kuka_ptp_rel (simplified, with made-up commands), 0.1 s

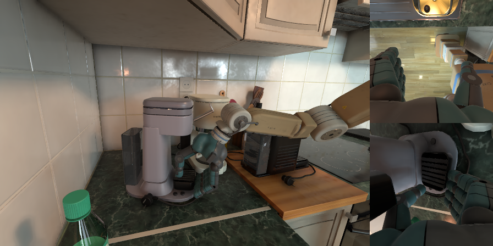R joints 22 37 76 -158 70 20, 636 -537 963, 48 -24 -84, -80 29 -53, 54, tips 0 -29 181, 43 51 184, 14 51 184, -14 51 184, -43 51 184. L joints 25 142 120 -33 89 -65, 281 338 1435, 0 0 -100, 0 -100 0, 156, tips 0 97 180, 43 -93 183, 14 -93 183, -14 -93 183, -43 -93 183. Torso joints 664. Camera 789 -36 1291, -26 -93 -25, -97 26 2

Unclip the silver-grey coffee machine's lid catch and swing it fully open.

R: GRIP(58.7)
R: SET_index({index_x 0.0, index_y 2.9, index_z 0.0})
R: SET_middle({middle_x 0.0, middle_y 2.9, middle_z 0.0})
R: SET_ring({ring_x 0.0, ring_y 3.0, ring_z 0.0})
R: SET_little({little_x 0.0, little_y 1.9, little_z 0.0})
L: PTP_REL {A1 0.06, A2 -0.06, A3 0.02, A4 -0.03, A5 0.04, A6 0.05}
